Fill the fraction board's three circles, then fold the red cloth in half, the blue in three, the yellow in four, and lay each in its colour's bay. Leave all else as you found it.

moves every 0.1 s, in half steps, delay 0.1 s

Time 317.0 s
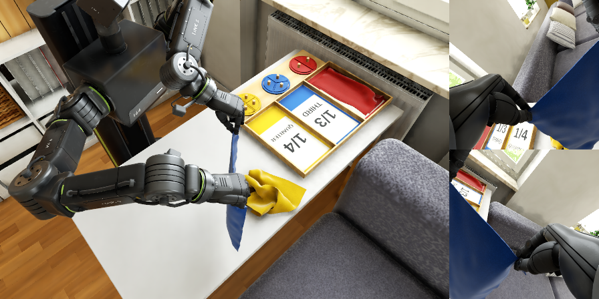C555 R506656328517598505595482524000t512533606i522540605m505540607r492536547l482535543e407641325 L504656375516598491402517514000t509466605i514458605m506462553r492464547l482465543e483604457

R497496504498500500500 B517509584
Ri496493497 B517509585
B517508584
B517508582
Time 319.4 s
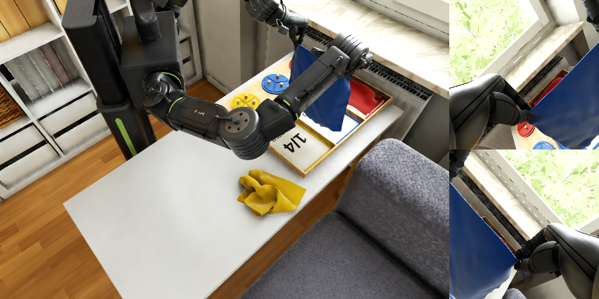C555 R582656422511598514560482578000t512534606i521540605m505540607r492536547l482535543e506641358 L551656457518598502415517450000t510466605i514458605m506462553r492464547l482465543e483604509

R504520513495504503500 L502520513497500506500e497498495
R505524515493504505500 L503526515495498505500e504502503
R507528518493504505500 L505528517495498505500e509508508
R507530519493504505500 L507530519495498507500e514510511
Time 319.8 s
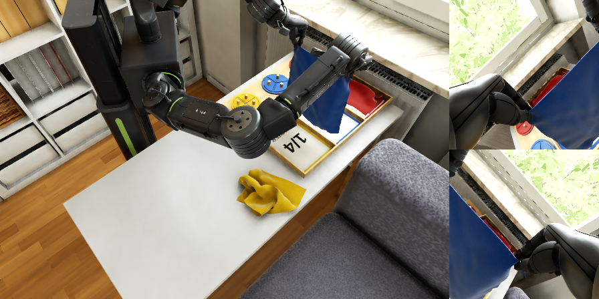C555 R582659423509599512561485578000t512534606i521540605m505540607r492536547l482535543e507641359 L552659459516599501415514450000t510466605i514458605m506462553r492464547l482465543e483603509

R506532521493504505500 L507530519497500508500e516512513
R507532519493504505500 L507530519497500508500
R507530519493504505500 L505530519497498508500
R509526520495504505500 L507526518
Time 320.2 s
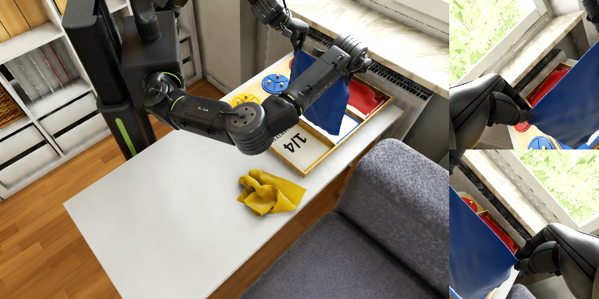C555 R584664426507599508563490577000t512534606i521540605m505540607r492536547l482535543e509641361 L553664461512599499415510449000t510466605i514458605m506462553r492464547l482465543e484605510

R511520518495504503500 L509522518497498506500
R513516519 L511518516497500504500
R513514519498502502500 L513514517
R513512517498500502500 L513512517498500502500
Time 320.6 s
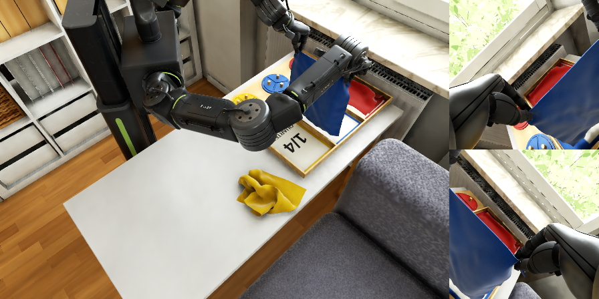C555 R586668428505600505565493576000t512534606i521540605m505540607r492536547l482535543e511641364 L555668464509600498415507448000t510466605i514458605m506462553r492464547l482465543e487606512

R513512517498500502500 L515512519
R515510517 L515510517498500502500
R515510517498500502500 L515510517
R515510517 L515510517
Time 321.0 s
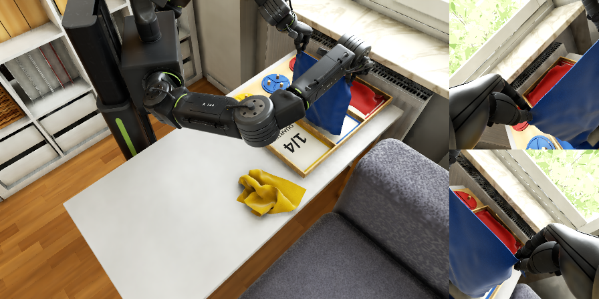C555 R588670431503600504565495576000t512534606i521540605m505540607r492536547l482535543e514642368 L557670466508600497415505448000t510466605i514458605m506462553r492464547l482465543e488608514

R513510517 L515510517500500502500
R513510517498500500500 L515512517e516520513
R513512517498500500500 L513512517500500502500
R515514517 L513514517
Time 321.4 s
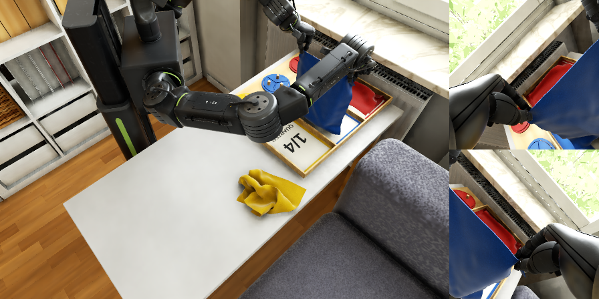C555 R590672433503600504565496576000t512534606i521540605m505540607r492536547l482535543e516642371 L560672468507600496415504448000t510466605i514458605m506462553r492464547l482465543e490610516

R515516517498500502500 L513516517498500502500
R513520517 L514520515
R514522515 L514522515
R512522514 L513524517
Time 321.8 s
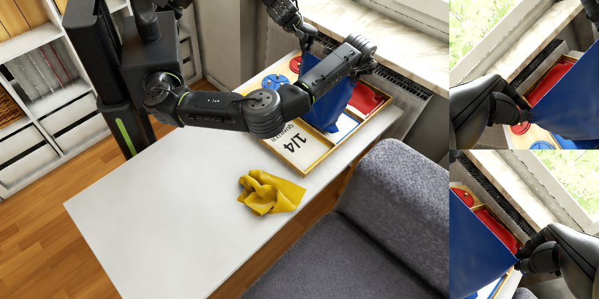C555 R593674435502600503565497576000t512534606i521540605m505540607r492536547l482535543e518643375 L562674470506600496415503448000t510466605i514458605m506462553r492464547l482465543e492612517

R514522515 L513522517
R512522514 L513522517
R513522517498500500500 L514522515
R514522515 L514524515
